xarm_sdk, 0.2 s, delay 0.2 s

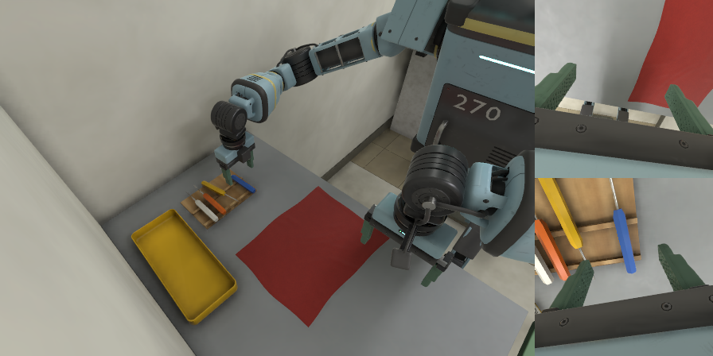R 437 -501 80, -1 0 -100, -100 -6 1, 80. L 476 -4 246, 0 0 -100, 0 -100 0, 110. Base. Camera 806 45 772, -44 -50 -74, -71 71 -6
right.set_servo_cartesian([437.0, -500.5, 80.4, 179.3, -0.2, -86.8])
right.set_gripper_position(620)
left.set_servo_cartesian([476.1, -3.8, 246.4, 180.0, 0.0, 0.0])
left.set_gripper_position(850)
base.move(0.0, 0.0, 0.0)

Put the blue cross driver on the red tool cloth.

right.set_servo_cartesian([433.7, -501.0, 61.1, 179.3, -0.2, -87.0])
right.set_gripper_position(277)
left.set_servo_cartesian([476.0, -3.9, 246.5, 180.0, 0.0, 0.0])
